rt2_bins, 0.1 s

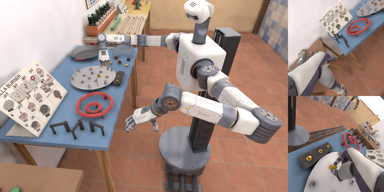R 594 -350 95, 0 1 -100, -9 100 1, 3, tips 15 36 124, 15 61 125, 6 45 63, -11 43 56, -22 42 51. L 420 410 223, 0 0 -100, -94 34 0, 96, tips 15 12 123, 21 -106 124, 4 -106 125, -13 -107 122, -28 -104 102. Base. Camera 489 931 819, -11 -77 -63, -99 14 -1

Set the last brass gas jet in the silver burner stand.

0 131 133 122 128 129 138 255 128 128 128 128 128 128 128 128 128 128 128 128 128 128 128 128 128 128 128 128 128 0 128 128 128 128 128 128 128 128 128 128 128 128 128 128 128 128 128 128
